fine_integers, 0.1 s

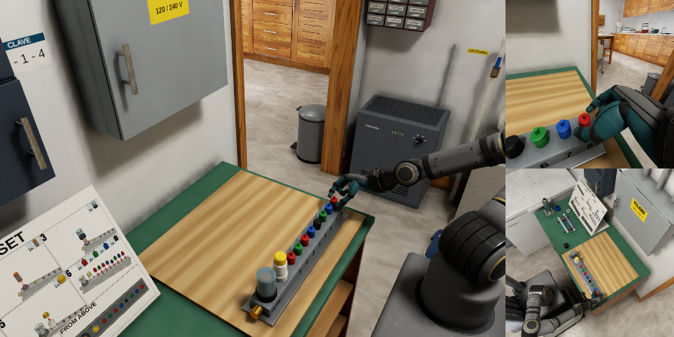R 400 -180 895, 44 55 -71, 76 -65 -3, 20, tips 13 17 104, 13 62 106, 5 37 62. Base. Camera 113 639 1579, 47 -68 -57, -83 -55 -2
40004,-17991,89508,-23969,-10808,-9558,1989,1287,1682,10433,1285,6201,10552,510,3661,6198,0,0,0

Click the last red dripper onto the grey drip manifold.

39887,-18312,93003,-23564,-11380,-9391,3819,1287,282,10433,1285,7601,10552,475,3681,6153,11,-11,4
